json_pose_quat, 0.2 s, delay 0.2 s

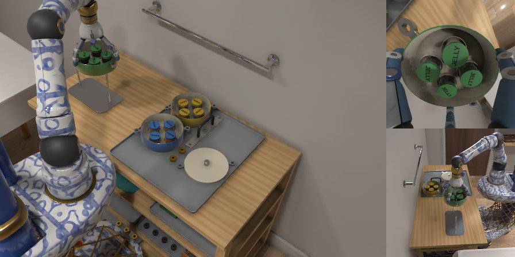R 466 325 248, 1 0 -100, -42 91 -1, 142, tips 0 -91 140, 78 45 141, -79 44 141. Base. Camera -290 -715 1121, 57 41 -71, 63 -78 5
{"arm": {"position": [0.466, 0.325, 0.248], "rotation": [0.007, -0.217, 0.976, -0.002], "gripper": 0.142, "thumb": [0.000, -0.091, 0.140], "index": [0.078, 0.045, 0.141], "middle": [-0.079, 0.044, 0.141]}, "base": [0.000, 0.000, 0.000]}

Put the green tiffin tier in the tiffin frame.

{"arm": {"position": [0.466, 0.324, 0.250], "thumb": [-0.001, -0.070, 0.148], "index": [0.055, 0.030, 0.150], "middle": [-0.055, 0.029, 0.150]}, "base": [0.009, 0.054, 0.000]}
